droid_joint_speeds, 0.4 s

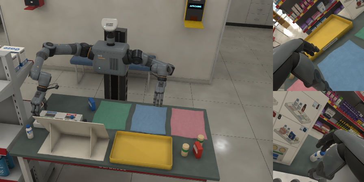R joints 93 68 -94 69 -93 53 -143, 715 -284 177, -1 0 -100, 98 -19 -1, 62, tips 17 8 124, 27 86 124, 6 86 124, -13 40 66. L joints -26 62 42 136 70 -82 19, 416 442 196, 0 0 -100, -100 0 0, 96, tips 17 13 122, 29 -106 123, 6 -107 125, -18 -107 121. Torso joints 590. Base. Camera 1857 524 1200, -83 -13 -55, -19 98 4

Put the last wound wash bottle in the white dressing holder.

[-0.17, -0.31, 0.09, -0.75, 0.22, -0.06, -0.44, 0.35, 0.000, 0.000, 0.000, 0.000, 0.000, 0.000, 0.000, 0.000, 0.000, 0.000, 0.000, 0.000, 0.00, 0.00, 0.00, 0.00, 0.00, 0.00, 0.00, 0.00, 0.000, 0.000, 0.000, 0.000, 0.000, 0.000, 0.000, 0.000, 0.000, 0.000, 0.000, 0.000, 0.000, 0.000, 0.000, 0.000]
